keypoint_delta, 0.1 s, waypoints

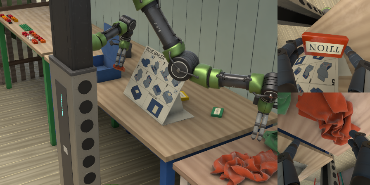R 478 824 1452, -13 99 5, -30 0 -96, 117, tips 0 -68 146, 12 66 147, -12 67 146. L -100 825 2144, -20 86 -46, 6 48 87, 95, tips 0 58 146, 12 -54 147, -12 -55 147. Base. Camera 995, 0 42 91, 100 0 0

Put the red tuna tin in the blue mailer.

R500500500498501496502500504t500500500i500500500m500500500 L456495571491492511525528525t500488501i500510501m500510501 B500501500
